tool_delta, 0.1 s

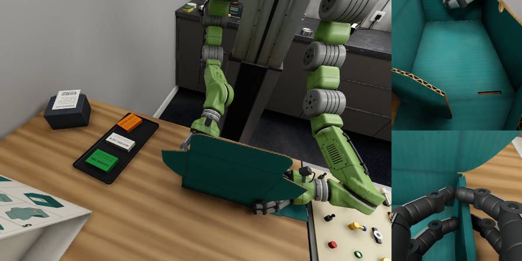R 28 479 307, -34 44 -83, -94 -16 30, 0, tips 19 -8 145, 18 6 143, -18 17 145, -18 -4 141. L 238 513 274, -89 35 29, 32 4 95, 126, tips 18 86 139, 18 -87 138, -18 -86 139, -18 84 140. Base. Camera 1427, 6 73 68, 100 -9 0

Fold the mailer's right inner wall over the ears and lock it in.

R489498504500496500500t500501499i500502502m500488496r500507496 L499498500500500500500t501499501i500502501m500500500r500500500 B500500500
